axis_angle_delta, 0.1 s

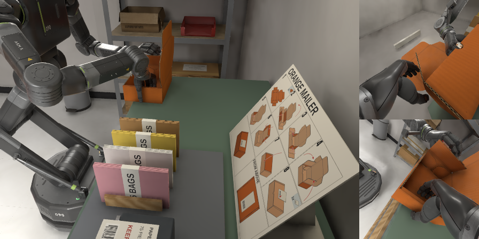R 447 -90 838, 0 -3 -100, 1 100 -3, 52, tips 15 13 124, 21 81 125, 4 80 125, -12 81 122, -27 83 110. L 466 108 914, 88 -35 -33, -17 43 -89, 69, tips 15 -6 125, 21 -92 125, 4 -89 125, -13 -90 122, -28 -92 108. Base. Camera 699 -1024 1370, -8 82 -56, 99 11 1

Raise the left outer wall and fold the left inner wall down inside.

right position: -0.1 -0.2 -0.6; rotation: -0.99 0.12 -0.11 0.9; gripper: 5.2; thumb: 0.0 0.1 0.0; index: 0.1 0.1 0.1; middle: 0.0 -0.1 0.1; ring: 0.0 -0.1 0.0; little: 0.0 -0.1 0.0
left position: 0.1 -1.0 -0.3; rotation: 0.87 0.39 -0.30 9.3; gripper: 4.8; thumb: 0.1 -1.6 -0.1; index: 0.0 1.1 0.0; middle: 0.0 0.5 -0.1; ring: 0.0 0.2 0.0; little: 0.0 0.2 0.1
base: 0.0 0.0 0.0
